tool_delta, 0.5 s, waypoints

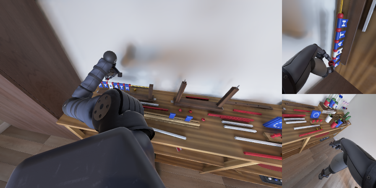R 502 311 -112, 0 100 0, 94 0 34, 96, tips 15 -12 123, 21 106 124, 4 106 125, -13 107 122, -28 104 102. L -250 430 584, -68 73 0, -44 -41 -80, 8, tips 16 -30 124, 16 -62 125, 7 -45 62, -10 -43 56, -22 -42 51. Base. Head 70 46. Camera 1488, 0 72 70, 100 0 0

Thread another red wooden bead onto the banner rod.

R500500500 L409501618491481474492t501485496i502515495m500500500r500501500l500500500 B500500500 E499500
